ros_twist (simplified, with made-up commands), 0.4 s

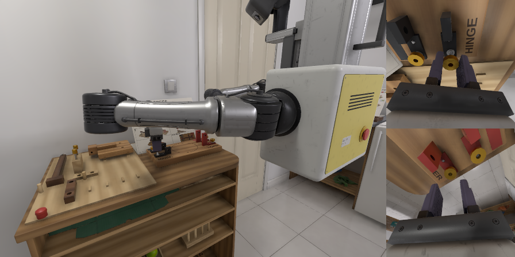R 480 36 122, 0 -1 -100, 90 -43 0, 35. L 484 353 79, 0 1 -100, -96 27 0, 27. Base. Camera -252 589 367, 83 -49 -26, -51 -86 -2

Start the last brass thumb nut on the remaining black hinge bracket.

right_twist: {linear: {x: 0.000, y: 0.000, z: 0.000}, angular: {x: 0.00, y: 0.00, z: 0.00}}
right_gripper: {position: 0.035}
left_twist: {linear: {x: 0.000, y: 0.000, z: -0.023}, angular: {x: 0.00, y: 0.00, z: 0.00}}
left_gripper: {position: 0.000}
cmd_vel: {linear: {x: 0.000, y: 0.000}, angular: {z: 0.000}}
